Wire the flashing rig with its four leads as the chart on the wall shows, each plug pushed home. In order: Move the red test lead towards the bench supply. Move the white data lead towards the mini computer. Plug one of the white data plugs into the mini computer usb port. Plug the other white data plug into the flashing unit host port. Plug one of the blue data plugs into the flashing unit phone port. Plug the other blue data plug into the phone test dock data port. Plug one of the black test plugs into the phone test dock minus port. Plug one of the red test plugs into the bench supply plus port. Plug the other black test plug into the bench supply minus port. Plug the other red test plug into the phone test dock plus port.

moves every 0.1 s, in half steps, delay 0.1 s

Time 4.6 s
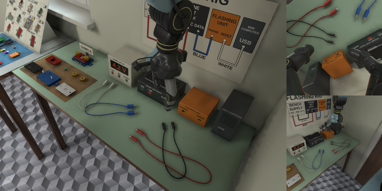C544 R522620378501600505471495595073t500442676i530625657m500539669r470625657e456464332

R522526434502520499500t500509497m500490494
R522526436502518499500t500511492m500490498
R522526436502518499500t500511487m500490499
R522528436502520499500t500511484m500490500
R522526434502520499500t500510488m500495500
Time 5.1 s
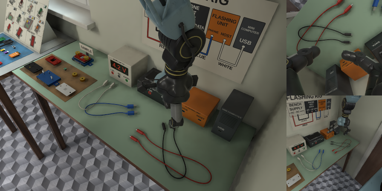C544 R527627361502600507487493599042t500459667i530625657m500524660r470625657e462466325

R522526434501520497500t500509493m500495500
R522526436501520497500t500508498
R521528437502520499500t500506500m500498500
R521530438502518499500t500506501
R518534442501518497500t500506501
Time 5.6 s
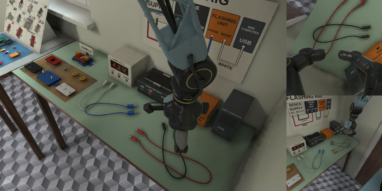C544 R533634345505600508505492600024t500471657i530625657m500518660r470625657e467469318

R515538450499518498500t500505500
R513540455499518498500t500505500
R511544460500516500500t500505500
R511544465500514500500t500501499i500499500m500497499r500499500
R508544468500514500500t500503498i500497503m500493497r500497503
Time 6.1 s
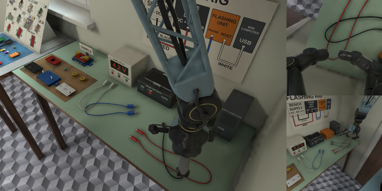C544 R536645333506600507520491598018t500477658i530625657m500518660r470625657e474475314

R507546471499514498500t500502500i500500499m500501500r500500499
R505546472499514498500m500502501
R506542478499512498500
R505536481500510500500i500505496r500505496
R503524488502506499500i500505496r500505496
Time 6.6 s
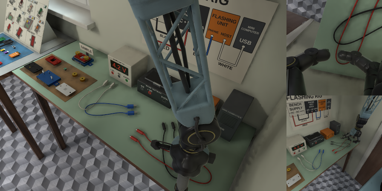C544 R538656326508600506532492594015t500479658i530620661m500517660r470620661e482482312

R501510493
hold
hold
R499500503500502500500
R493508505500506500500
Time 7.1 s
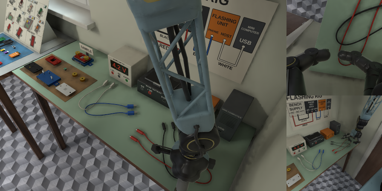C544 R539658324508599507534491594015t500480658i530625657m500517660r470625657e484485310

R484518513500510500500
R475534522498516501500
R470542526498520501500
R478542520500514500500
R491534508
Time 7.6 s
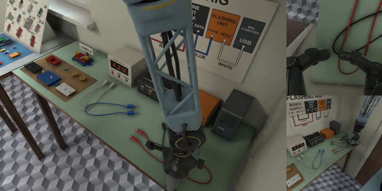C544 R533665329508600505545492589015t500480658i530625657m500517660r470625657e486488317

R497524499
R500516500
R501506502
R500504500
hold
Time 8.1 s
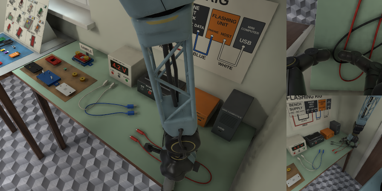C544 R533670329508600505546491589015t500480658i530625657m500518660r470625657e489492318

hold
Rt500501501m500498500
Rt500504501m500495500
hold
Rt500504501m500495500
Rt500503501m500495500
R500502500t500503501m500495500
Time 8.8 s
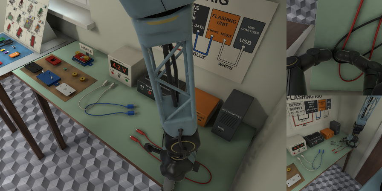C544 R533670329508600505546491589006t500484657i530625657m500513660r470625657e489492318

Rt500503500m500495500
Rt500504500m500495500
Rt500504500m500495500
Rt500504500m500498500
Rt500504500m500500499
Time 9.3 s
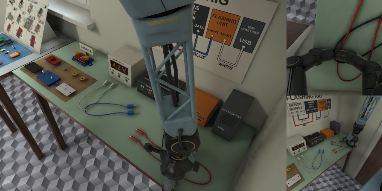C544 R533670329508599506546491589000t500487658i530625657m500509661r470625657e489492317

R500494500t500501499i500499500m500496498r500499500
R500478500t500503498i500496503m500493496r500496503
R500458500t500503497i500493506m500491495r500493506
R500442500i500492506r500492506
R501430502i500492506r500492506e455448511
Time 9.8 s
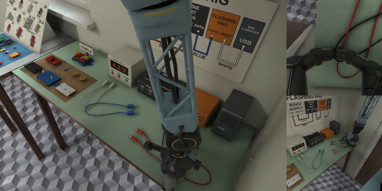C544 R533665329509599506546491589000t500488658i530621660m500509661r470621660e486488317

R501420502i500492506r500492506e446444512
R502416504i500492505r500492505e443442509
R501416502i500492505r500492505e444446502
R501416502i500492505r500492505e444448500
R501416502i500492505r500492505e444452500
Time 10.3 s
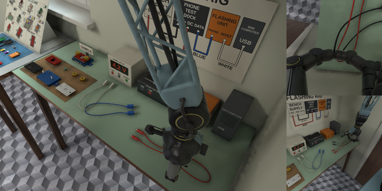C544 R533645330509599506546491589000t500488658i530609669m500509660r470609669e473474319

R501416502i500492505r500492505e444454500
R503418503i500491504r500491504e445458498
R503418501i500493503r500493503e446460495
R501418502i500495502r500495502
R502416504
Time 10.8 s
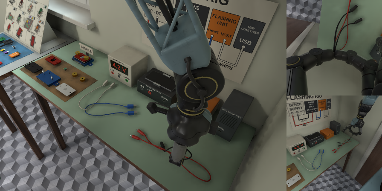C544 R534624330509599506546491589000t500488658i530597675m500509660r470597675e458463318

R503416503
R503418501
R501422502
R501438502
R503456501
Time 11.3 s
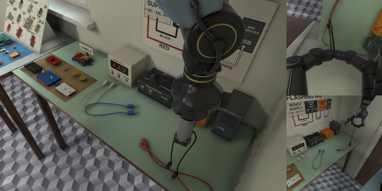C544 R534605331509599506546491589000t500488658i530595676m500509660r470595676e445454316

R503478501
R500492500
hold
hold
hold
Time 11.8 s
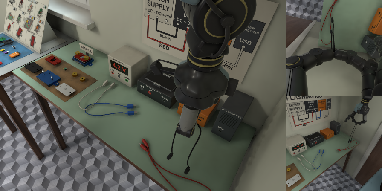C544 R534597331508599505546491589000t500488658i530595676m500509660r470595676e441452315

hold
hold
hold
hold
hold
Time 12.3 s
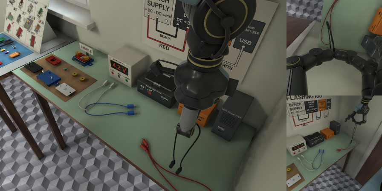C544 R534597331508599505546491589000t500488658i530595676m500509660r470595676e441452315

hold
hold
hold
hold
hold
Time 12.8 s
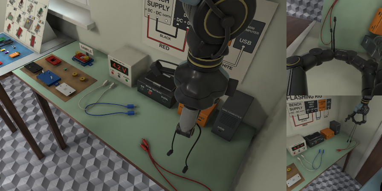C544 R534597331508599505546491589000t500488658i530595676m500509660r470595676e441452315

hold
hold
hold
hold
hold
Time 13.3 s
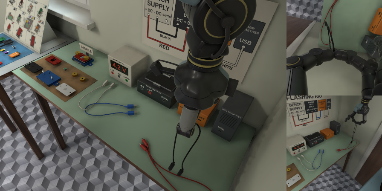C544 R534597331508599505546491589000t500488658i530595676m500509660r470595676e441452315

hold
hold
hold
hold
hold
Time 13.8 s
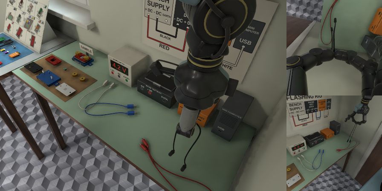C544 R534597331508599505546491589000t500488658i530595676m500509660r470595676e441452315

hold
hold
hold
hold
hold
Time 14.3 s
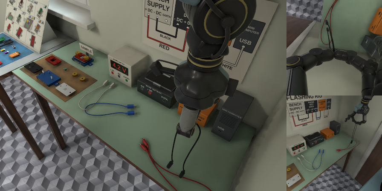C544 R534597331508599505546491589000t500488658i530595676m500509660r470595676e441452315

hold
hold
hold
hold
hold
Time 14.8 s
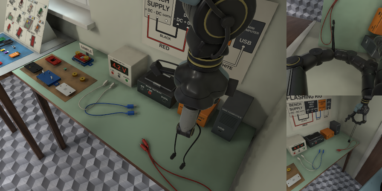C544 R534597331508599505546491589000t500488658i530595676m500509660r470595676e441452315

hold
hold
hold
hold
hold
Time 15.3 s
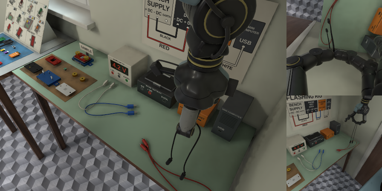C544 R534597331508599505546491589000t500488658i530595676m500509660r470595676e441452315

hold
hold
hold
hold
hold
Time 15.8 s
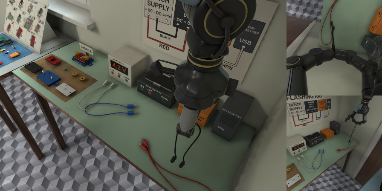C544 R534597331508599505546491589000t500488658i530595676m500509660r470595676e441452315

hold
hold
hold
hold
hold
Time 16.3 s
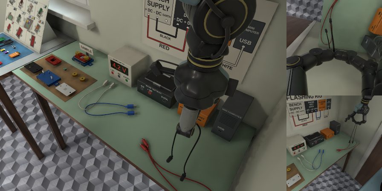C544 R534597331508599505546491589000t500488658i530595676m500509660r470595676e441452315

hold
hold
hold
hold
hold
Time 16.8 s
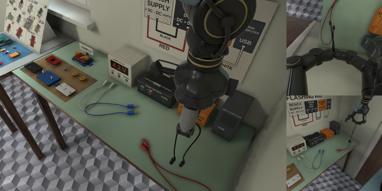C544 R534597331508599505546491589000t500488658i530595676m500509660r470595676e441452315

hold
hold
hold
hold
hold
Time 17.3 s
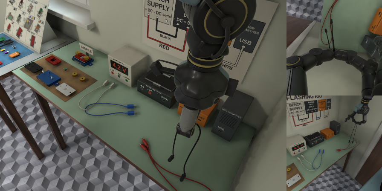C544 R534597331508599505546491589000t500488658i530595676m500509660r470595676e441452315

hold
hold
hold
hold
hold
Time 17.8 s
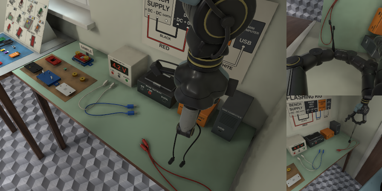C544 R534597331508599505546491589000t500488658i530595676m500509660r470595676e441452315

hold
hold
hold
hold
hold
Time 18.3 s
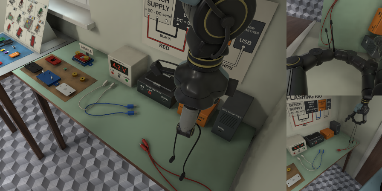C544 R534597331508599505546491589000t500488658i530595676m500509660r470595676e441452315

hold
hold
hold
hold
hold
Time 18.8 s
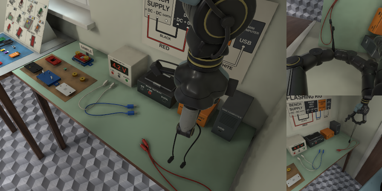C544 R534597331508599505546491589000t500488658i530595676m500509660r470595676e441452315

hold
hold
hold
hold
hold
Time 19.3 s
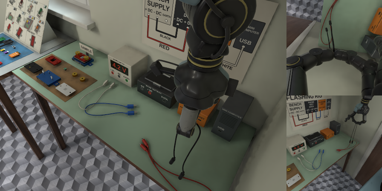C544 R534597331508599505546491589000t500488658i530595676m500509660r470595676e441452315

R496500511
R491500525500502500500
R484500544
R478500560
R471500580
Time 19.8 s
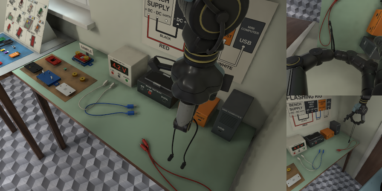C544 R533597335508600505547491588000t500488658i530595676m500509660r470595676e440452317

R466500593500502500500
R463500601
R462500604
R462500604
R464500603500502500500
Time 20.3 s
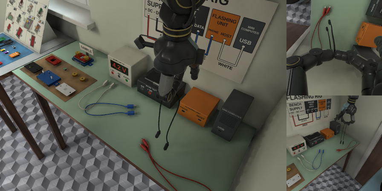C544 R524597359509600505547492588000t500488658i530595676m500509660r470595676e437452325

R462500604
R462500604
R462502604502500499500
R462500604502502499500
R459502603
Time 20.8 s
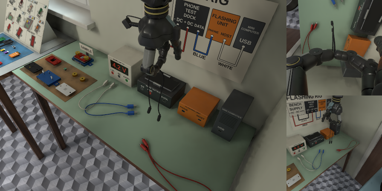C544 R515598385509600505548492587000t500488658i530595676m500509660r470595676e434453336

R457504601
R453508599501502502500
R447512595503504501500
R441516591502504499500
R438520588502504499500
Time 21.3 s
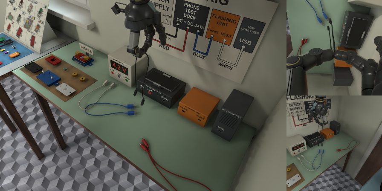C544 R505599409508600505550492586000t500488658i530595676m500509660r470595676e431457347

R436526578500506500500
R432536560500506500500
R436548519500506500500
R443558479502506499500
R451564452503506501500
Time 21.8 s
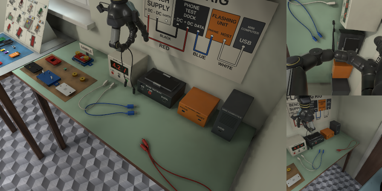C544 R487607428509599504555492583000t500488658i530595676m500509660r470595676e427460358

R454564444503506501500
R457566445500504500500
R460568448
R461570449500502500500
R463570449m500492496
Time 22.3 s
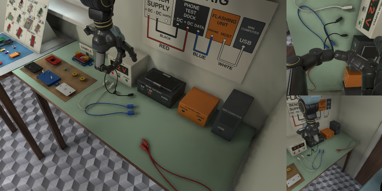C544 R475624415510599504558491581000t500488658i530595676m500508660r470595676e426461360

R460570448
R461572449500502500500
R461572449
R463572449500502500500
R463570449502502499500
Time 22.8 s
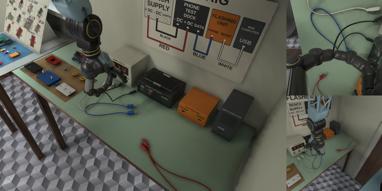C544 R465643402510599504560491580000t500488658i530595676m500508660r470595676e429466367

R463572449
R462570451500502500500
R465566454
R471556463
R478546470
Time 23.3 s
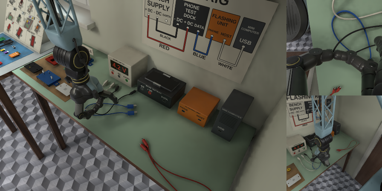C544 R457659391510599505561490579000t500488658i530595676m500508660r470595676e435477378

R485534480
R489524485
R495512493t500501498i500508497m500496497r500508497
R497504497t500496499i500513493m500504499r500517491
R500502500500500500500t500493500i500524485m500509500r500522487
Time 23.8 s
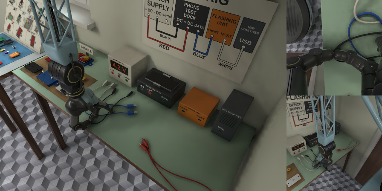C544 R452669385510599505561489579000t500487658i530598675m500508660r470598675e439484383

Rt500492500i500522485m500511500r500518488
Rt500494501m500508501r500513490
Rt500497500i500507494
Rm500501500r500505495
hold
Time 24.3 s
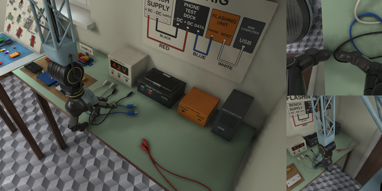C544 R452669385510599505561489579015t500480658i530622659m500518660r470621661e439484383

Rr500505496
Rr500503497
Rr500505496
Rr500502498
R500498500
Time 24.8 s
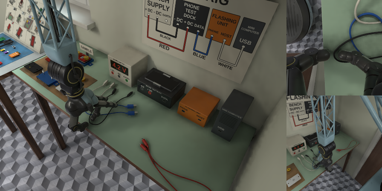C544 R452669385510599505561490579016t500479658i530625657m500518660r470623658e439484383

R500486500
R497472503
R488456514500504500500
R478450529498506501500
R461464556498510501500
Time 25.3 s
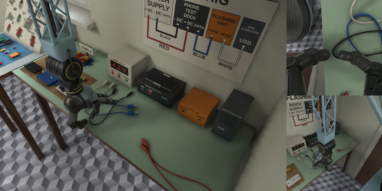C544 R451664386510599505562489578016t500479658i530625657m500518660r470625657e435479380

R446484578498514501500
R443498586498516501500
R449502574498514501500
R465508550
R481514528500504500500
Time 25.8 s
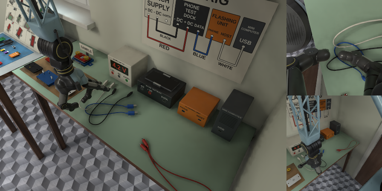C544 R439659403510599502570491571016t500479658i530625657m500518660r470625657e415477386

R493512509
hold
hold
hold
hold
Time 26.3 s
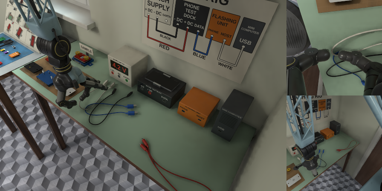C544 R437661407510599502572491569016t500479658i530625657m500518660r470625657e412479389

R502504499500508500500
R503510501500516500500
R505518502500528500500
R505522502500536500500
R504528500500532500500
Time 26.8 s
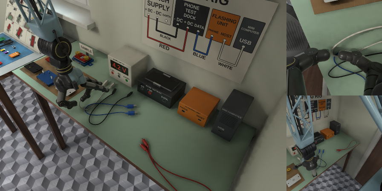C544 R437663407510599501579491561016t500479658i530625657m500518660r470625657e412481391

R503532501500520500500
R502528499
R500518500
R500508500
Rt500500501
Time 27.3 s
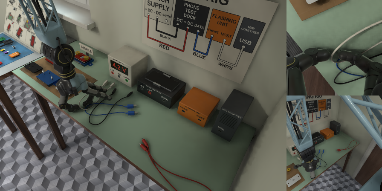C544 R438670407510599499587492548016t500480657i530625657m500518660r470625657e414487396

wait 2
R500500500t500502501m500497500
R500498500t500504501m500495500
hold
R500496500t500504500m500495500
R500488500t500504500m500495500
